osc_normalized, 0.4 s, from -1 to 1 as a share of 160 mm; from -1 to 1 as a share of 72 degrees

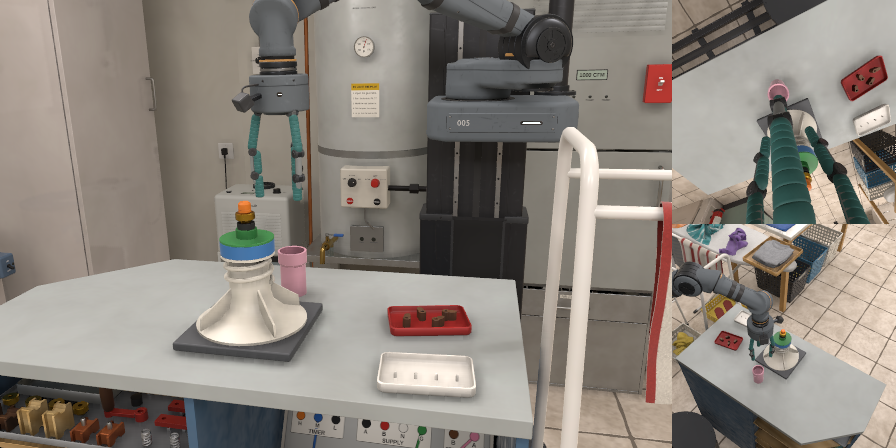R 404 -325 208, 0 0 -100, -32 95 0, 72. Camera 1385 13 436, -93 -23 -28, -24 97 -2

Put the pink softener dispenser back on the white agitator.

[-0.117, 0.014, -0.493, 0.000, 0.000, 0.000, -0.12]
